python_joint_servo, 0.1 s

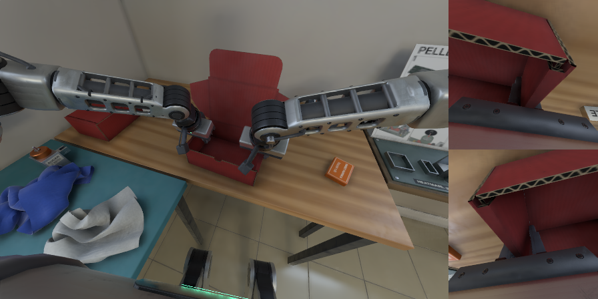R joints 97 21 -108 112 -114 80 -71, 437 -52 33, 41 -9 -91, 23 97 1, 25. L joints 97 43 -111 112 66 -60 63, 486 145 20, 40 -10 -91, 24 97 0, 9. Torso joints 270. Base. Head 9 48. Camera 117 12 391, 66 10 -74, 16 -99 0
right.servo_j([1.701, 0.361, -1.884, 1.960, -1.988, 1.394, -1.232])
right.gripper.move(0.025)
left.servo_j([1.685, 0.758, -1.929, 1.946, 1.152, -1.048, 1.091])
left.gripper.move(0.009)
torso.move(0.270)
base.move(0.000, 0.000, 0.000)
head.move(0.157, 0.838)

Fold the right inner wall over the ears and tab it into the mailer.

right.servo_j([1.700, 0.359, -1.887, 1.950, -1.986, 1.399, -1.233])
right.gripper.move(0.009)
left.servo_j([1.669, 0.761, -1.940, 1.941, 1.126, -1.035, 1.100])
left.gripper.move(0.008)
head.move(0.159, 0.836)
